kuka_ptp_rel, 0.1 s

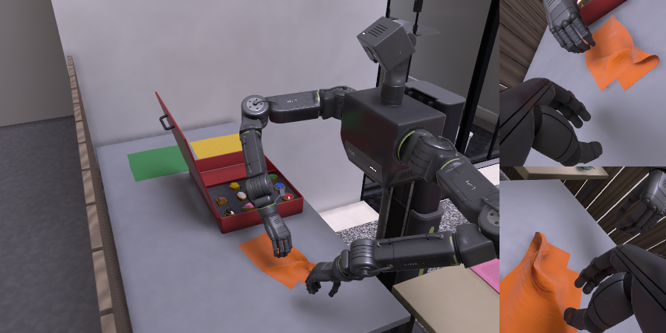R joints 90 19 -116 95 114 -33 -42, 429 53 75, 0 0 -100, -18 98 0, 26, tips 13 20 104, 18 59 105, 4 59 105, -11 59 102, -23 61 92. L joints 105 80 -131 120 100 -32 -33, 403 264 95, 0 -1 -100, -50 87 -1, 26, tips 13 -20 105, 17 -59 105, 3 -59 105, -11 -59 102, -23 -61 92. Torso joints 731. Base. Camera 876 946 951, -31 -80 -51, -93 37 -2

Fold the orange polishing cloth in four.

R: PTP_REL {A1 -1.93, A2 -2.65, A3 1.50, A4 -4.12, A5 1.30, A6 -3.04, A7 -4.81}
R: GRIP(26.2)
L: GRIP(25.9)
